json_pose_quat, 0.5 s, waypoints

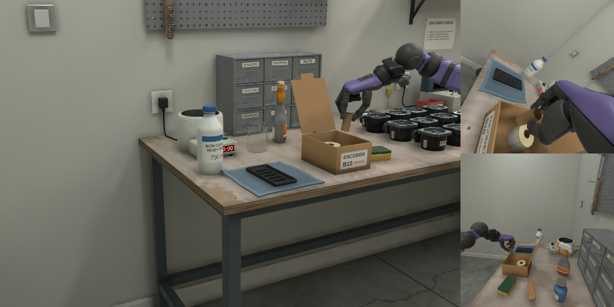R 440 405 966, 22 14 -96, 46 86 23, 17, tips 15 31 122, 24 64 123, 6 61 122, -8 28 65, -17 31 56. Base. Camera -650 1332 1262, 86 -42 -29, -44 -90 0
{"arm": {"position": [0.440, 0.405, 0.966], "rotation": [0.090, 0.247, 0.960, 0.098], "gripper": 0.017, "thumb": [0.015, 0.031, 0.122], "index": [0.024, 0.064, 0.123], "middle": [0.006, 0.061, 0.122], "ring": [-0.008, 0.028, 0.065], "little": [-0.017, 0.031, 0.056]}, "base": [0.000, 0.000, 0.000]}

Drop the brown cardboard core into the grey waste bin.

{"arm": {"position": [0.440, 0.406, 0.966], "gripper": 0.001, "thumb": [0.017, 0.042, 0.118], "index": [0.023, 0.055, 0.121], "middle": [0.006, 0.058, 0.121], "ring": [-0.008, 0.028, 0.064], "little": [-0.016, 0.031, 0.058]}, "base": [0.000, 0.017, 0.000]}
